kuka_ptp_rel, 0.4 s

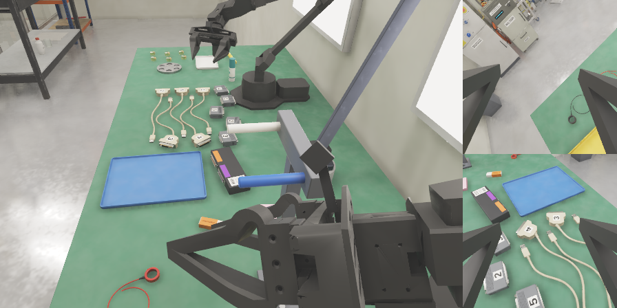R joints -12 -41 149 65 71 79, 266 -335 207, 37 80 -47, 91 -42 2, 66. L joints -38 -54 129 59 67 79, 303 458 360, 88 -31 -35, -46 -66 -59, 66. Camera 307 602 552, -11 -79 -60, -99 12 2

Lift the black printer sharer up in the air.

R: PTP_REL {A1 9.99, A2 5.32, A3 -5.55, A4 -8.99, A5 -4.73, A6 2.05}
L: PTP_REL {A1 16.43, A2 2.08, A3 -8.20, A4 -5.64, A5 -6.66, A6 -9.58}
